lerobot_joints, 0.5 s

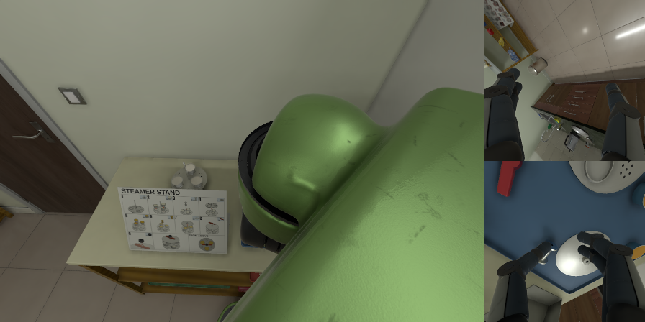R joints 76 15 83 30 -93 110, 233 -665 97, -17 9 -98, -99 1 17, 40, tips 0 -29 146, 12 28 147, -12 28 147. L joints 35 20 96 -25 -110 -44, 531 582 230, 50 31 -81, -87 19 -46, 126, tips 0 75 145, 12 -74 147, -12 -74 147. Torso joints 769. Base. Head -60 49. Camera 72 -68 932, 33 -57 -75, -87 -50 0
{"right_j1.pos": 75.6, "right_j2.pos": 15.2, "right_j3.pos": 82.6, "right_j4.pos": 30.4, "right_j5.pos": -93.1, "right_j6.pos": 110.3, "right_grip.pos": 32, "right_thumb_x.pos": 0.0, "right_thumb_y.pos": -29.0, "right_thumb_z.pos": 145.9, "right_index_x.pos": 11.5, "right_index_y.pos": 27.7, "right_index_z.pos": 146.9, "right_middle_x.pos": -11.5, "right_middle_y.pos": 28.3, "right_middle_z.pos": 147.1, "left_j1.pos": 35.1, "left_j2.pos": 19.8, "left_j3.pos": 95.7, "left_j4.pos": -24.8, "left_j5.pos": -110.0, "left_j6.pos": -43.6, "left_grip.pos": 100, "left_thumb_x.pos": 0.0, "left_thumb_y.pos": 75.2, "left_thumb_z.pos": 145.4, "left_index_x.pos": 11.5, "left_index_y.pos": -74.1, "left_index_z.pos": 146.5, "left_middle_x.pos": -11.5, "left_middle_y.pos": -74.1, "left_middle_z.pos": 146.5, "t1.pos": 768.9, "forward.pos": 0.0, "left.pos": 0.0, "turn_left.pos": 0.0, "pan.pos": -60.0, "tilt.pos": 48.9}

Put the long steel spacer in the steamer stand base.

{"right_j1.pos": 80.3, "right_j2.pos": 16.5, "right_j3.pos": 77.2, "right_j4.pos": 40.9, "right_j5.pos": -90.8, "right_j6.pos": 143.1, "right_grip.pos": 32, "right_thumb_x.pos": 0.0, "right_thumb_y.pos": -28.7, "right_thumb_z.pos": 145.7, "right_index_x.pos": 11.5, "right_index_y.pos": 27.9, "right_index_z.pos": 146.8, "right_middle_x.pos": -11.5, "right_middle_y.pos": 28.4, "right_middle_z.pos": 147.0, "left_j1.pos": 35.0, "left_j2.pos": 19.8, "left_j3.pos": 95.7, "left_j4.pos": -24.8, "left_j5.pos": -110.0, "left_j6.pos": -43.6, "left_grip.pos": 100, "left_thumb_x.pos": 0.0, "left_thumb_y.pos": 75.2, "left_thumb_z.pos": 145.4, "left_index_x.pos": 11.5, "left_index_y.pos": -74.1, "left_index_z.pos": 146.5, "left_middle_x.pos": -11.5, "left_middle_y.pos": -74.1, "left_middle_z.pos": 146.5, "t1.pos": 768.9, "forward.pos": 0.0, "left.pos": 0.0, "turn_left.pos": 0.0, "pan.pos": -60.0, "tilt.pos": 48.9}
